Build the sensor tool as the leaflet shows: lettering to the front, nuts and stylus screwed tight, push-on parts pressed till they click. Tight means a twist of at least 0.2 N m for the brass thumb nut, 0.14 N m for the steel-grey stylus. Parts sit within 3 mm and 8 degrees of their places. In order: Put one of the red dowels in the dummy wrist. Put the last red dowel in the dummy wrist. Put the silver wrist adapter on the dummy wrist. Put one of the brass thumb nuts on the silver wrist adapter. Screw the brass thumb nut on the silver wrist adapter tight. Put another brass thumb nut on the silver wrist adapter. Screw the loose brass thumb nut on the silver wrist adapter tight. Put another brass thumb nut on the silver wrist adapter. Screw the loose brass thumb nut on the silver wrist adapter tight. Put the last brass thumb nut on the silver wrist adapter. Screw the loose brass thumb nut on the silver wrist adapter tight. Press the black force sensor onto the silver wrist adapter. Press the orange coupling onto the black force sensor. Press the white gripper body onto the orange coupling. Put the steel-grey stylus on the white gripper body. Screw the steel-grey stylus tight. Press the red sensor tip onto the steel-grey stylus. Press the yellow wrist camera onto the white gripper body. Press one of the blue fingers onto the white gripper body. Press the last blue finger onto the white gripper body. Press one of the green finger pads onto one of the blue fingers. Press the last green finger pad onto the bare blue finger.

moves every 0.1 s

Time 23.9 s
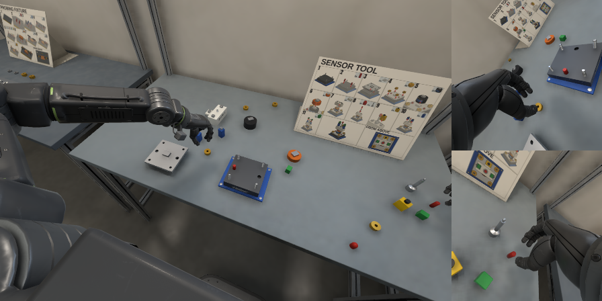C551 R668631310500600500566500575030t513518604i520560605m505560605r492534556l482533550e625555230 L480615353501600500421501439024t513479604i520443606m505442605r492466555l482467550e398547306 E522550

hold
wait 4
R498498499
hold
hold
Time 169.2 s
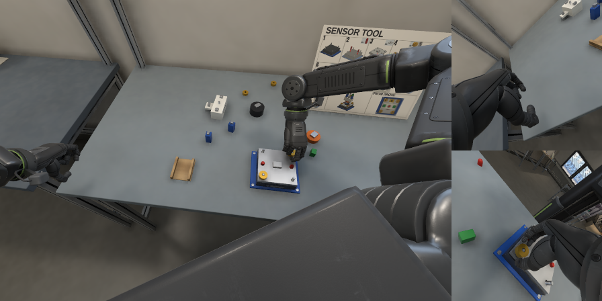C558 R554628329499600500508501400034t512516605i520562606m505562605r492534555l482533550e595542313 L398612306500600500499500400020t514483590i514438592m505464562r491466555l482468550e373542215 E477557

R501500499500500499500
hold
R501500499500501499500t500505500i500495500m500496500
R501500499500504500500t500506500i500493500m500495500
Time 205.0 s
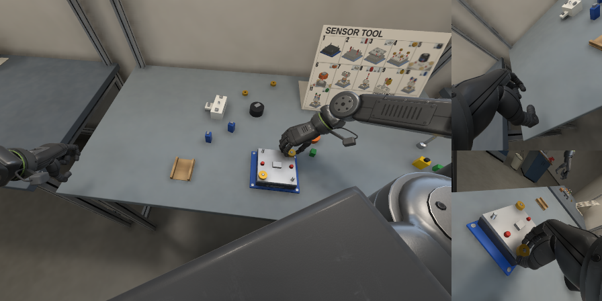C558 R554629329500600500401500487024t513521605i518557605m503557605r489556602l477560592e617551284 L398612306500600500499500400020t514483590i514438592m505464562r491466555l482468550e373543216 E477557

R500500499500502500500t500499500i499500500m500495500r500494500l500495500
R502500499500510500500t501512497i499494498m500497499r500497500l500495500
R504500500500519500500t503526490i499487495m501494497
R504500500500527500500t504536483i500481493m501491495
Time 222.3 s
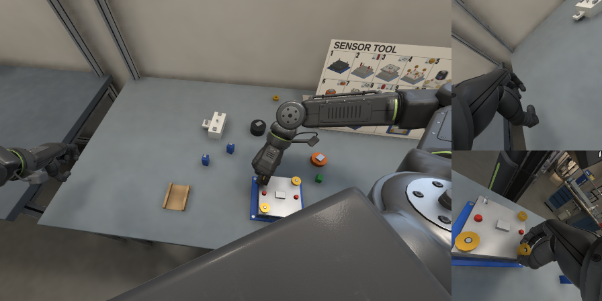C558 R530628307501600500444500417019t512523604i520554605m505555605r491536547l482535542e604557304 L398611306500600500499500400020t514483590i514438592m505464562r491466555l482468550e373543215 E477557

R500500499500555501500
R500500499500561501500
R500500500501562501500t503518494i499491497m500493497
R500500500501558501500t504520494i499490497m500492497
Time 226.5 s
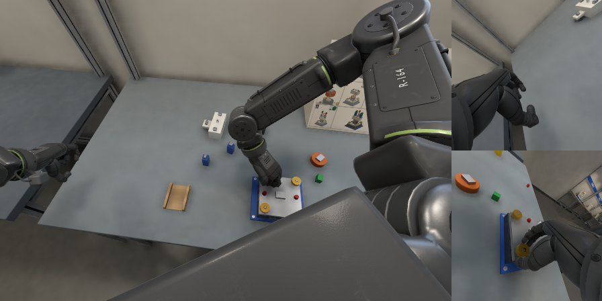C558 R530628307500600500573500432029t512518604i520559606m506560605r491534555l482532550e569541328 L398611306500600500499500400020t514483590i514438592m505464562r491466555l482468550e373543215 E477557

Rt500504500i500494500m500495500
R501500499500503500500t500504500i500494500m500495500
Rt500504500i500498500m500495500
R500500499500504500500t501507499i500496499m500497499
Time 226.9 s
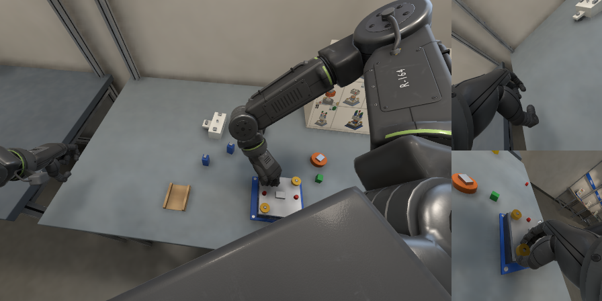C558 R530628307500600500571500430022t512521605i520555606m506556606r491534555l482532550e569541328 L398611306500600500499500400020t514483590i514438592m505464562r491466555l482468550e373543215 E477557

R500500500500517500500t502515496i499493497m499494497r500500498l501501498e510500497
R501500500500533500500t502521493i498489496m499491496
R501500499500549500500r500500497e535504487
R501500499500560501500t503521493i498487496m500490496l501500498
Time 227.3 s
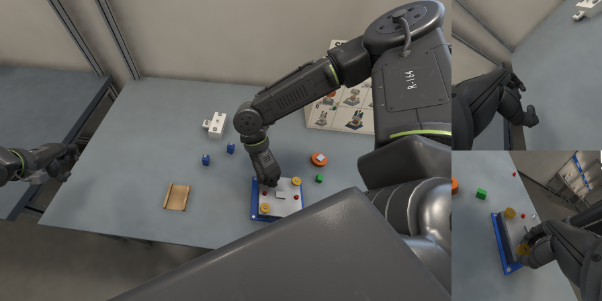C558 R530628307501600500549500413019t512523604i520555605m505555605r492534553l482533548e575541326 L398611305500600500499500400020t514483590i514438592m505464562r492466555l482468550e373543215 E477557

R501499498500565501500r500500498e558519471
R500499499500567501500r500500498l500500498e565527463
R501499499500568500500e564530455 Le500502502
R501500499500568500500r500500498l500500498
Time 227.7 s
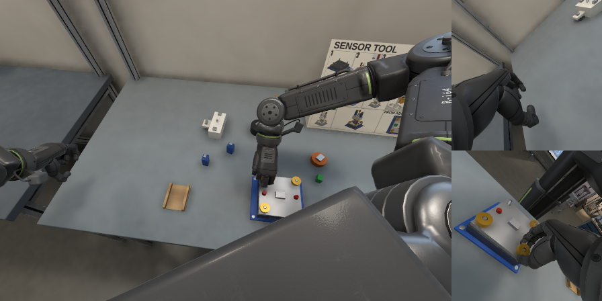C558 R529628307500600500480500402019t512523604i521554605m505554605r492534551l482533546e593547315 L398611305500600500499500400020t514483590i514438592m505464562r492466555l482468550e373542215 E477557

R501500499500568500500
R501500499500568500500r500500498l500501498
R501499500500568501500
R501499499500567501500
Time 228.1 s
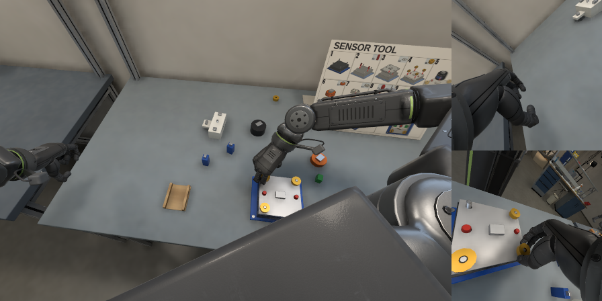C558 R530628307501600500425501434019t511523604i521554605m505555605r492534549l482534544e608552300 L398611306500600500499500400020t514483590i514438592m505464562r491466555l482468550e373543215 E477557

R501499499501564501500r500501498l500501499
R501500499501559501500
R501499499501551501500
R500499499501542502500
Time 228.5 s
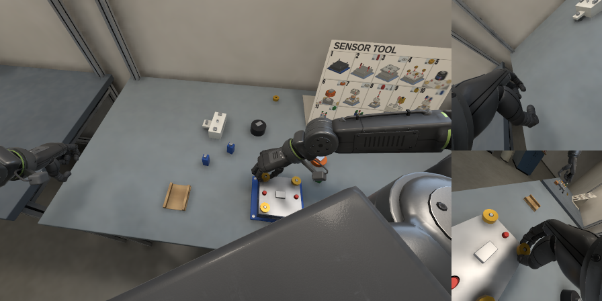C557 R530628307502600500400502497019t511524604i521554606m505555605r492535547l482535543e616552288 L398611306500600500499500400020t514483590i514438592m505464562r491466555l482468550e373543216 E477557

R500499499501528502500
Rt505520493i497487496r500501500
hold
R500499499500502500500
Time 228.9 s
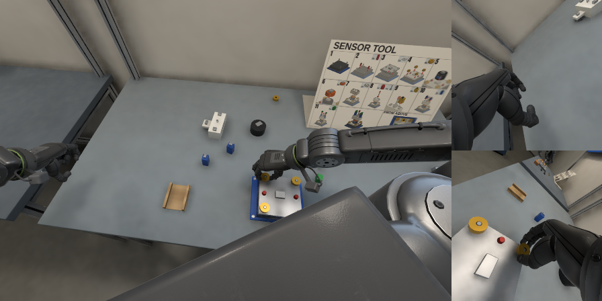C558 R530628307500600500404500527019t512523604i520555606m505555605r492535547l482535543e617552285 L398611306500600500499500400020t514483590i514438592m505464562r491466555l482468550e373543216 E477557

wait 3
Rt503516495i498490497m500492497
Rt501505499i499496499m500497499
R500500499500499500500t500499500i500501500m500501500
R501500499500497500500t500499500i500501500
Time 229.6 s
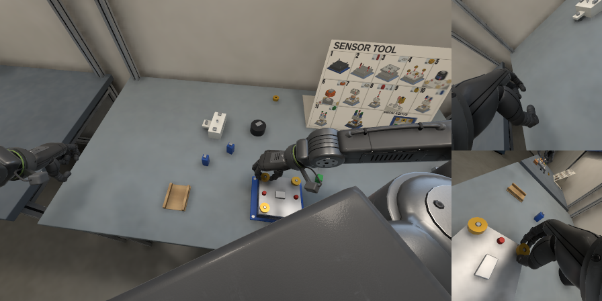C558 R530628307500600500404500528021t512522605i520555606m505556605r492536547l482535543e617552285 L398611306500600500499500400020t514483590i514438592m505464562r491466555l482468550e373543215 E477557

R501500499500486500500t500499500i500502500m500502500
R501500499500473499500t500498500i500502500m500502500
R501500499500459499500t500495500i500507500m500506500r500500501l500499501
R500500500500449500500i499507499m500506500r500499504l500500502
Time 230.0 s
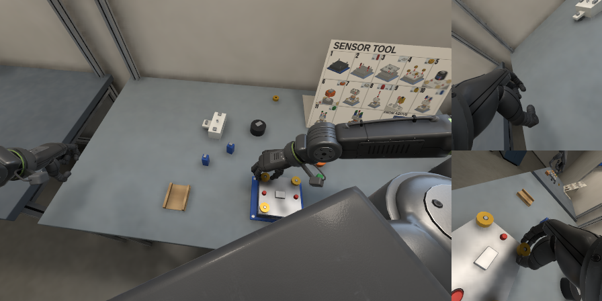C557 R530629307501600500400501506027t512520605i520559606m505559605r492536548l482535543e616552287 L398611306500600500499500400020t514483590i514438592m505464562r492466555l482468550e373543216 E477557

R499499500500440501500i499505499m500505500r500499503l500498504
R498498500499434502500i500501500m500501500r500499506l500499503
R498498499499430502500i500499500m500499500
R499498499499429501500r500499504l501499502e460501551
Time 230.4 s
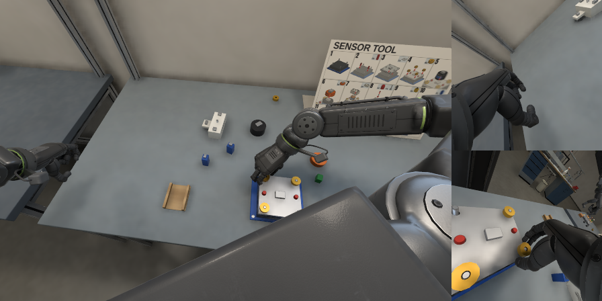C558 R530629307501600500418501443034t512516604i520563605m505563605r492534553l481533547e609553299 L398611306500600500499500400020t514483590i514438592m505464562r491466555l482468550e373543216 E477557

R499498499499428501500r500500502l501499502
R500498499499428500500l501499502
R500499499499428499500e446494547
R500499499500428499500l500500501e439483546
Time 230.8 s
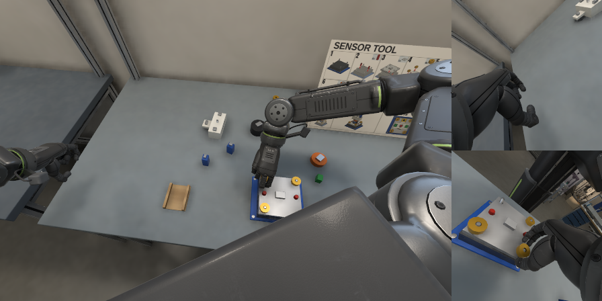C558 R530628307499600500482500402034t512516604i520562605m505562605r492534555l482532549e595553313 L398611306500600500499500400020t514483590i514438592m505464562r491466555l482468550e373543215 E477557

R500499500501428499500e432470543 Le500498501
R501499500501429499500e429463537
R502499501501437499500e432462528
R503499501501448498500
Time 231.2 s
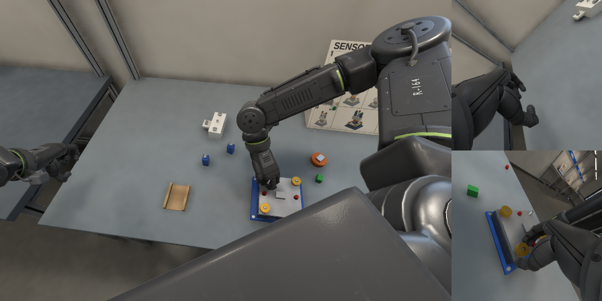C558 R529629306499600500547500412034t512516604i520562605m505562605r492534555l482532549e575544325 L398611306500600500499500400020t514483590i514438592m505464562r491466555l482468550e373543215 E477557

R502499501501466498500
R502499500500481499500
hold
hold
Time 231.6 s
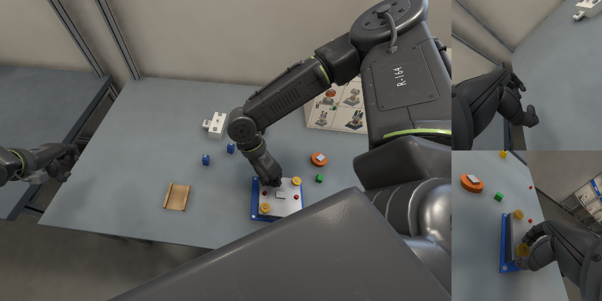C558 R530628307500600499577500436034t512516604i520562605m505562605r492534555l482532549e567540328 L398611305500600500499500400020t514483590i514438592m505464562r492466555l482468550e373543215 E477557

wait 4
R501500500
hold
hold
hold
R501500499501505500500t500503500i500498500m500497500e500497500
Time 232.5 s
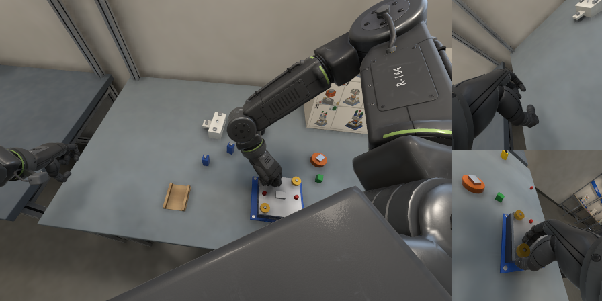C558 R530628307500600499577500436034t512516604i520562605m505562605r492534555l482532549e567540328 L398611306500600500499500400020t514483590i514438592m505464562r492466555l482468550e373543215 E477557

R501500499501509500500t500505500i500495500m500495500
R501500499500509500500m500495500
R501500499500507500500t500505500i500495500m500495500
Rt500504500i500495500m500495500
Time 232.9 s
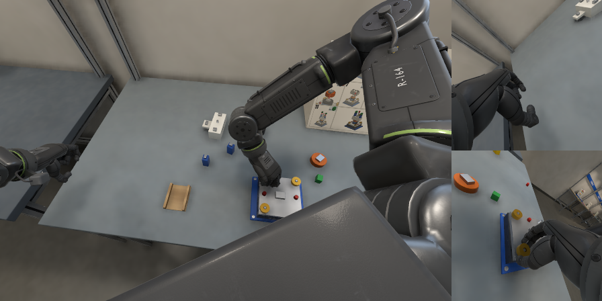C558 R530629307500600500571500430024t512521605i520558605m505557605r492534555l482532549e568540328 L398612305500600500499500400020t514483590i514438592m505464562r491466555l482468550e373543215 E477557

R501500499500505500500t500499500i500495500m500495500
R501500499500517500500i500495500m500500499
R501500500500533500500t501508498i500497499m500496498
R501500500500549500500t502518495i499495498m500493497r500500497l500501498e538507486
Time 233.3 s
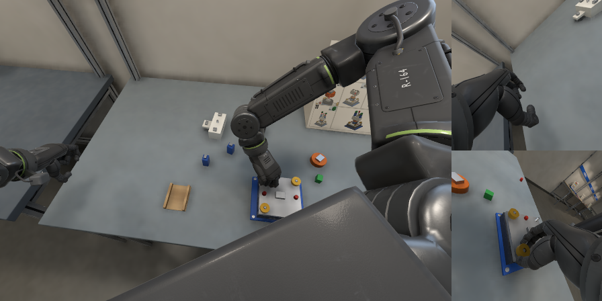C558 R530629307500600500560500420022t512520605i520554606m505556605r492534555l482532549e571541327 L398612306500600500499500400020t514483590i514438592m505464562r491466555l482468550e373543216 E477557

R500500500500559501500l501500498
R500500499500565501500i499494498e559521471
R501500499500567500500t503517495i499492498m500491497r500500498l501500498e565529462 Le500500502
R502500499500568500500t502518494i498491497r500500498e565532454
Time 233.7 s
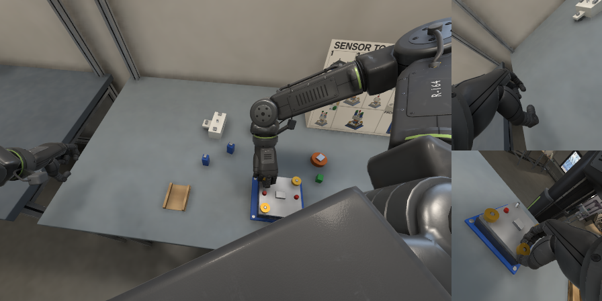C558 R530628307500600500508500400020t513523604i520555605m505555605r492534553l483533547e588545319 L398611305500600500499500400020t514483590i514438592m505464562r492466555l482468550e373542215 E477557

R502500499500568500500t502520493i498490497m499490496r500500498l500500498
R502500499501568500500i498491497r500500498l500500498
R501499500500568500500r500500498
R501499500500568501500r500500498l500501498
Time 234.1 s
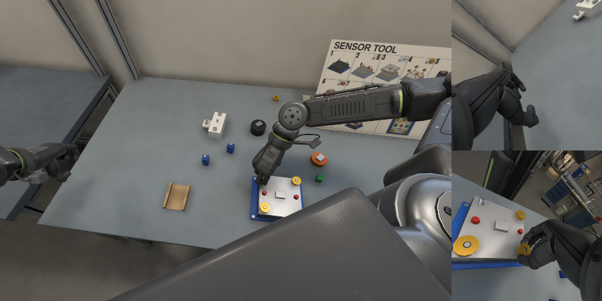C558 R530628307501600500431501427019t512523604i520555605m504555605r492534550l483533545e605551304 L398611306500600500499500400020t514483590i514438592m505464562r491466555l482468550e373543215 E477557

R501500499500567501500
R501499499501564501500t503519494i498490497r499501498
R501499499501559501500
R500499499501552501500
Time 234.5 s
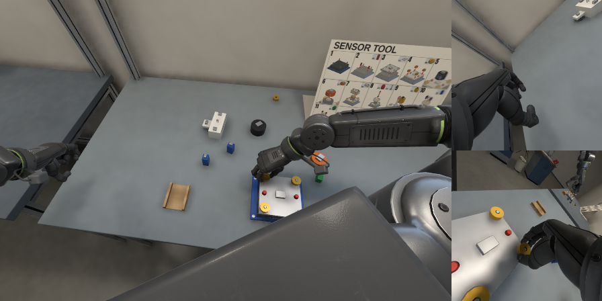C557 R530628307502600500402502481019t513524604i520556605m504556605r492534548l482534544e615552290 L398611306500600500499500400020t514483590i514438592m505464562r491466555l482468550e373543216 E477557

R500499499501543502500
R500499499501528502500t501517494i498488496r500501499l500501499
R500499499501515501500
hold
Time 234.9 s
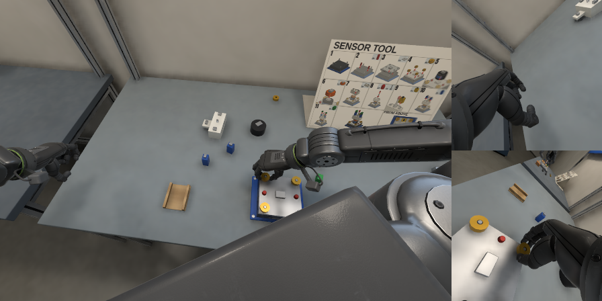C557 R530628307500600500404500527019t514524604i520556605m504555605r491535547l482535543e617552285 L398611306500600500499500400020t514483590i514438592m505464562r491466555l482468550e373543216 E477557

R500500500500502500500
hold
hold
Rt500514496i499492498m500492497
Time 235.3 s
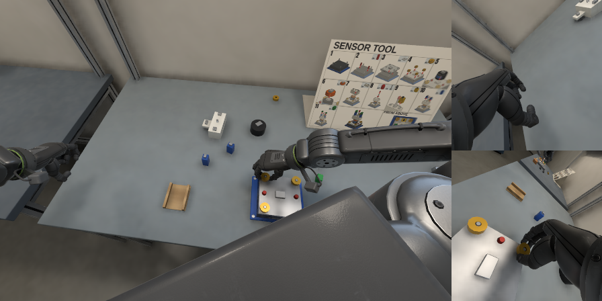C557 R530628307500600499404500529019t513524604i520556605m504555605r491536547l482535543e617552285 L398611306500600500499500400020t514483590i514438592m505464562r491466555l482468550e373543216 E477557

R500500500501498500500t500505499i500497499m500497499
Rt500499500i500501500m500501500
R501500499501496500500t500499500
R501500499500486499500t500499500i499502500m500502500
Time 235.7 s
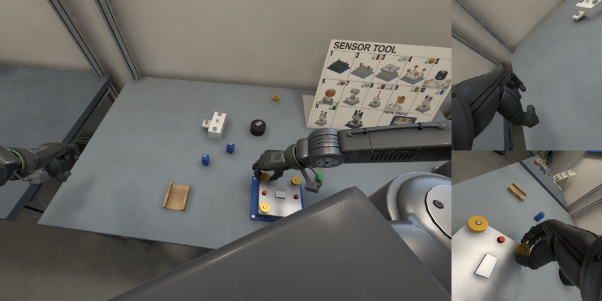C557 R530628307500600500404500527023t514522604i520557605m504557605r491536547l482535542e617552285 L398611306500600500499500400020t514483590i514438592m505464562r491466555l482468550e373543216 E477557

R501500499500473499500t500498500i500502500m500503500
R500500499500459499500t500495500i500505500m500505500r500500501l500500501
R500499500500449500500t499495500i500505500m501506500r500498503l500499503
R499498500500441501500r500499505l500498505
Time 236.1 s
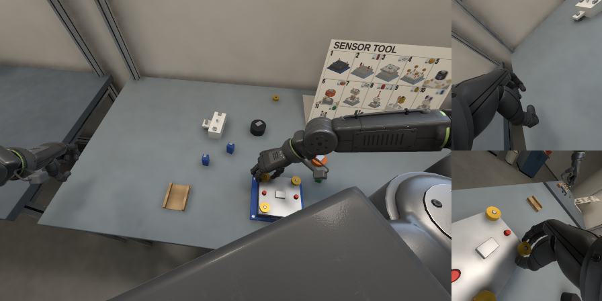C558 R530629307502600500401502485032t513518604i520562605m505562605r492534549l482534544e615552289 L398611306500600500499500400020t514483590i514438592m505464562r491466555l482468550e373543216 E477557

R499498499499435502500i500501500m501501500r500499503l500499504
R498498499499431501500i500499500r500500502
R498498499499429501500r500500502l500500501e459502552
R499498499499428500500l500500501
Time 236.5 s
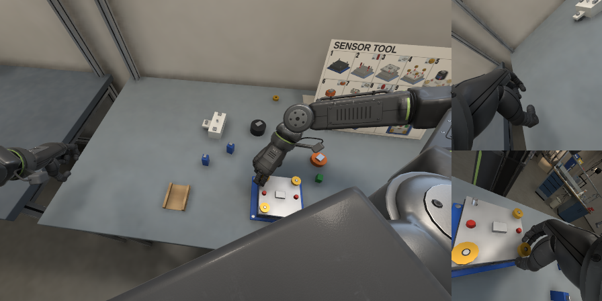C558 R530629307500600501437501422033t513517604i520562605m505562605r492534552l482533547e606553302 L398611306500600500499500400020t514483590i514438592m505464562r491466555l482468550e373543215 E477557

R500499499499428500500
R500499499499428500500r500500502l501500501e446494547
R499499499500428499500l501500501e439482547
R500499500500428499500r500500502e432470544 Le500499501
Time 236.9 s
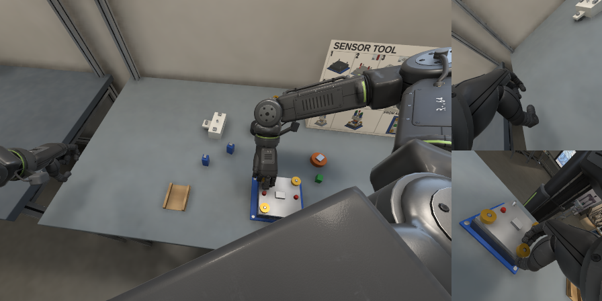C558 R529629307499600500509500400033t513517604i520562605m505562605r492534554l482533549e591552317 L398611306500600500499500400020t514483590i514438592m505464562r492466555l482468550e373543215 E477557

R501499500501429499500l500500501e428461538
R502499501501437498500e433462529
R503499501501449498500e445469519
R503499501501466498500l500500501
